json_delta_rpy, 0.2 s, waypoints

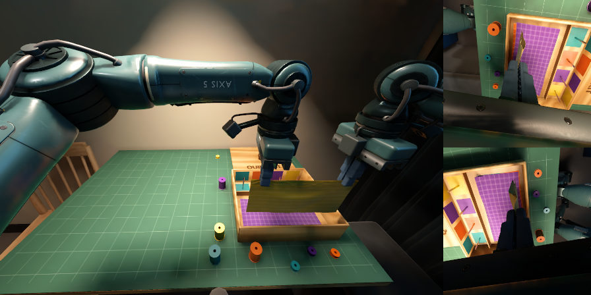R 371 -296 1019, 0 0 -100, -99 -11 0, 2. L 373 -106 1019, -1 0 -100, 99 -11 -1, 2. Base. Head -1 31. Camera 119 -2 1260, 86 -1 -52, -2 -100 0

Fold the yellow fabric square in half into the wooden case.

{"right": {"position": {"x": 0.3, "y": 0.1, "z": -0.1}, "rotation": {"roll": -0.1, "pitch": 0.0, "yaw": 0.1}, "grip": 0.00}, "left": {"position": {"x": 0.2, "y": 0.3, "z": -0.2}, "grip": 0.00}, "base": {"forward": -2.5, "left": -6.9, "turn_left": 0.0}}
